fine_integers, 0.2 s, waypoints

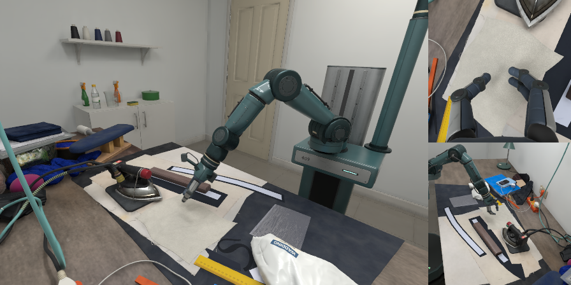R 580 -257 70, 47 -29 -84, -78 -58 -24, 28, tips 0 -21 122, 10 20 123, -10 21 123. Camera 967 199 485, -70 -62 -36, -67 74 3
57979,-25670,6988,26174,-14280,8881,2757,0,-2144,12205,967,2041,12305,-967,2063,12311

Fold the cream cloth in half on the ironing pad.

59389,-23806,6989,27154,-13916,8216,3018,0,-2292,12237,967,2132,12371,-967,2139,12380
